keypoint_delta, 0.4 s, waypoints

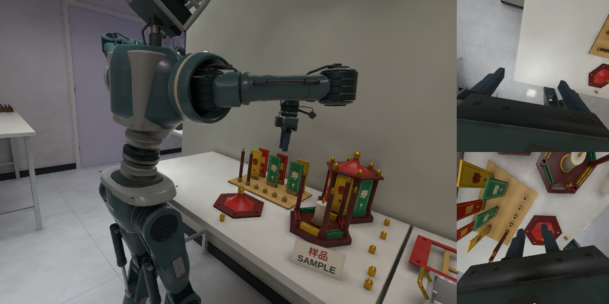R 233 212 892, 0 100 0, 2 0 -100, 34. L -260 82 1294, 1 100 0, 72 -1 -70, 110. Base. Camera 463, 2 27 96, 100 -9 0

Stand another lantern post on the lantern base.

R412508640500499501499500501 L500501500500499500500499500 B500500500
